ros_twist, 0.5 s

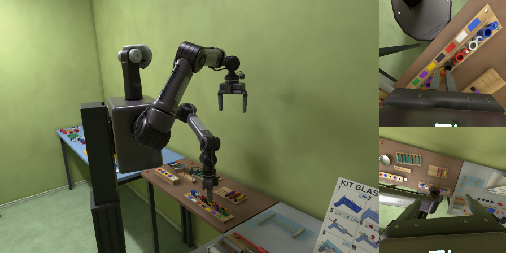R 503 0 487, 0 0 -100, 57 -82 0, 110. L 373 -2 53, 1 0 -100, 56 83 0, 12. Base. Camera -94 -1100 741, 32 91 -26, 94 -34 -5

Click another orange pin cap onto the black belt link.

right_twist: {linear: {x: -0.001, y: 0.000, z: 0.000}, angular: {x: 0.00, y: 0.00, z: 0.00}}
right_gripper: {position: 0.110}
left_twist: {linear: {x: -0.001, y: 0.001, z: -0.019}, angular: {x: 0.00, y: 0.00, z: 0.00}}
left_gripper: {position: 0.000}
cmd_vel: {linear: {x: 0.000, y: 0.000}, angular: {z: 0.000}}
